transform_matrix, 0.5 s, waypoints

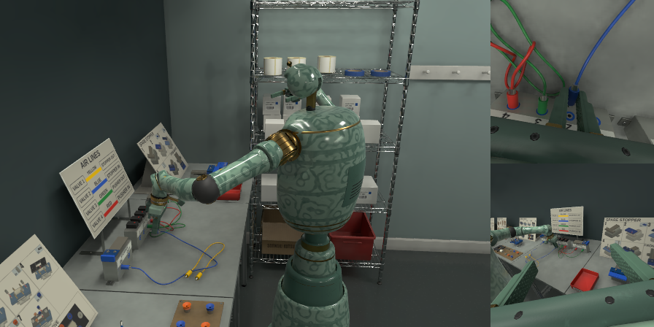R 382 -312 457, 37 91 -17, 93 -37 1, 110. L 465 487 45, 16 9 -98, -52 85 0, 14. Base. Camera -651 1444 834, 55 -77 -34, -81 -58 0
right matrix: 0.050 0.928 0.370 0.382 0.158 -0.374 0.914 -0.312 0.986 0.013 -0.165 0.457; gripper: 0.110
left matrix: -0.840 -0.519 0.156 0.465 -0.511 0.855 0.092 0.487 -0.181 -0.002 -0.983 0.045; gripper: 0.014
base: 0.000 0.000 0.000

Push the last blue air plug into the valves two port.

left matrix: -0.840 -0.517 0.165 0.490 -0.508 0.856 0.095 0.508 -0.190 -0.003 -0.982 0.046; gripper: 0.000
